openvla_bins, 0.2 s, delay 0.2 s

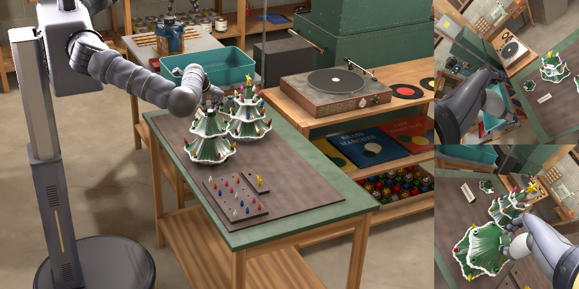R -29 -130 2189, 0 86 52, 62 -41 68, 25, tips 15 27 124, 24 67 125, 7 67 126, -10 42 56, -22 42 51. L -142 -544 2315, 0 86 52, -94 19 -30, 96, tips 15 12 123, 21 -106 124, 4 -106 125, -13 -107 122, -28 -104 102. Base. Camera 2037, -1 -86 -52

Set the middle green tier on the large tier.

128 128 128 128 128 128 26 128 128 128 128 128 128 128 128 128 128 128 128 128 128 128 128 128 128 128 128 128 255 128 128 128 128 128 128 128 128 128 128 128 128 128 128 128 128 128 128
